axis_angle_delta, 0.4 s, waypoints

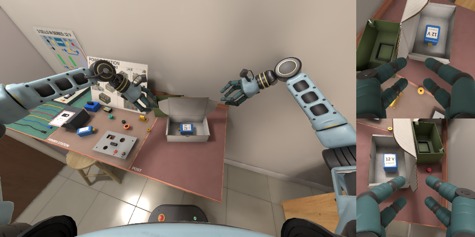R 567 -215 1014, 23 67 -70, 97 -12 20, 28, tips 19 -22 131, 19 22 131, -19 22 131, -19 -23 131. L 539 129 990, 15 -58 -80, -98 -20 -4, 25, tips 19 21 131, 19 -21 131, -19 -20 131, -19 20 131. Base. Camera 131 1 1368, 65 1 -76, 1 -100 0

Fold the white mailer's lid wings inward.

right position: 0.8 0.4 -2.1; rotation: -0.30 0.87 -0.39 13.7; index: 0.0 0.0 0.0; middle: 0.0 0.0 0.0; ring: 0.0 0.0 0.0
left position: 3.5 -0.6 0.2; rotation: -0.68 0.71 0.17 2.9; gripper: 2.5; thumb: 0.0 -0.1 0.1; index: 0.0 0.0 0.0; middle: 0.0 -0.1 0.0; ring: 0.0 0.0 0.0
base: 0.0 0.0 0.0
